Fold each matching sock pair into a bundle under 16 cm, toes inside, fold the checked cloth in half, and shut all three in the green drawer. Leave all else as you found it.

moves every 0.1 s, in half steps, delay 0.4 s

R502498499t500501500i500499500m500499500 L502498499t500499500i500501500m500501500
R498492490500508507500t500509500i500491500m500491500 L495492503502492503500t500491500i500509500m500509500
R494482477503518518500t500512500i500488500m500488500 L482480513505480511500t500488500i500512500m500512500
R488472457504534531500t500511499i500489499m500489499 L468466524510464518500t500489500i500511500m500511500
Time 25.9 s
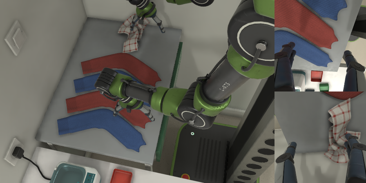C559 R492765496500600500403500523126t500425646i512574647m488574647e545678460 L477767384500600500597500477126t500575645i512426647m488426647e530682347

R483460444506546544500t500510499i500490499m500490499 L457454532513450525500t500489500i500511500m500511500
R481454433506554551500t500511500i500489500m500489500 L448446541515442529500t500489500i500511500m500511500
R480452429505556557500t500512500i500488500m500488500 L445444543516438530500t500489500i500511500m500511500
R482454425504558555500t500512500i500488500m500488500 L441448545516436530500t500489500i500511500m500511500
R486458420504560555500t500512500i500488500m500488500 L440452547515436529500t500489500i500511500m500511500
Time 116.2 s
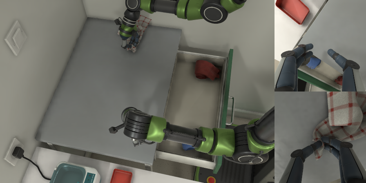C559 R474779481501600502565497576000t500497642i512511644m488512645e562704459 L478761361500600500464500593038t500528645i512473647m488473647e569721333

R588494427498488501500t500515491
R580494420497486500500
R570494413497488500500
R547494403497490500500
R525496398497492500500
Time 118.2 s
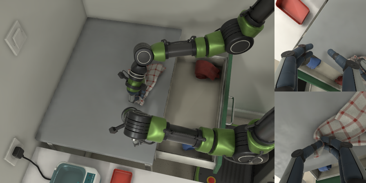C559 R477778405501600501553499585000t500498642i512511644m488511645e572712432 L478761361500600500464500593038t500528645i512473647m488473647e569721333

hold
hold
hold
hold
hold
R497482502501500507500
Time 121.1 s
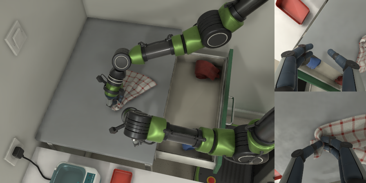C559 R456779406493600502553502585000t500497641i512511644m488511645e552699430 L479761361500600500464500593038t500528645i512473647m488473647e569721333

Rt500495500m500514501
R500500497t500501500i500501500 L503498500
Rt500503500m500508501
R504502499m500505501
Rm500503501
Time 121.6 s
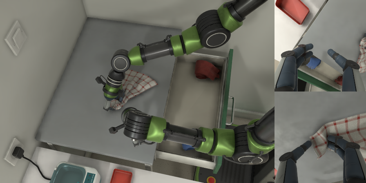C559 R455779405493600502553502585045t500467645i512529647m488530646e550698429 L478761361500600500464500593038t500528645i512473647m488473647e569721333

Rm500502501
R504502502m500501501
R504500502m500500501
R504486502500500500500m500500502
R505466504m500499501
R509446511500504500500m500498501
R514438527500512500500m500497500
R526452556499530498500m500497499
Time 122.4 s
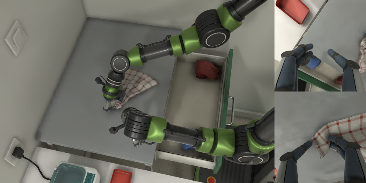C559 R455779404493600502553502585044t500470645i512529647m488533646e550697429 L479761361500600500464500593038t500528645i512473647m488473647e569721333

R538472585496548495500 L501498504
R545492607496560495500 L488502524
R548500617496564495500 L474506551500498500500
R549504619496566495500 L456512580
R548504615496564495500 L443516602500496500500
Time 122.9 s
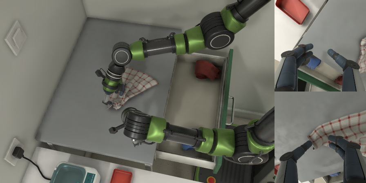C559 R457769410494600502561502579043t500470645i512529647m488530647e559705432 L478761361500600500464500593038t500528645i512473647m488473647e569721333

R541504599496556495500 L437518614
R533502578499544496500 L435518619501496502500
R521500547500526497500 L435518619501496502500
R511500521 L437518614501494502500
L444514601
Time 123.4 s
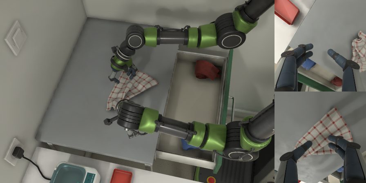C559 R467769435498600500591502542042t500470645i512529647m488529647e572712439 L470763375501600500463500593038t500528645i512473647m488473647e558719338

L456512580
R503498500 L474506548
hold
hold
L503498500
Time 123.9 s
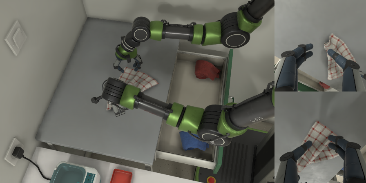C559 R470770443500600500596500528042t500470645i512529647m488529647e574713440 L456768400501600500460501592038t500528645i512473647m488473647e542711349

hold
hold
R496508501 L500504503497488500500
R492518503500500497500 L498508507496474498500
R491530505502500496500 L496514511492458496500
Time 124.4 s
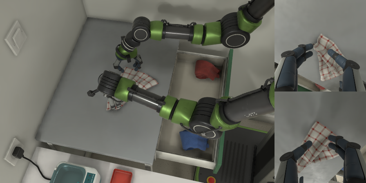C559 R471769443500600500596500528042t500470645i512529647m488529647e574713440 L454768403500600500460500592038t500528645i512473647m488473647e540710351

R491538505502500496500 L496520511491450495500
R495540504 L496528511491458495500
R498536501 L499532508491472495500
R502528499 L499532506494486495500
R502522499 L501526502
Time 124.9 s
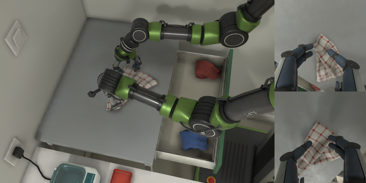C559 R469774443502600501596498528042t500470645i512529647m488529647e571712441 L454771404503600496442505581038t500528645i512473647m488473647e539709353

R502512499 L502514499
L503506498
R504506499t500499501
hold
hold
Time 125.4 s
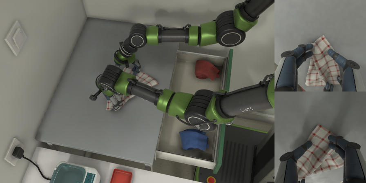C559 R468780444502600501596498528041t500471645i512529647m488529647e570711441 L453777406507599493432510573038t500528645i512473647m488473647e537707356

Rt500498501
hold
Rt500504501i500495500m500495500 Lt500495500i500505500m500506500
R504508499 L501500502
Rt500505500i500495500m500495500 Lt500495500i500505500m500506500
R506508498t500505500i500495500m500495500 Lt500495500i500505500m500506500
Rt500505500i500495500m500495500 L501498502t500495500i500505500m500506500
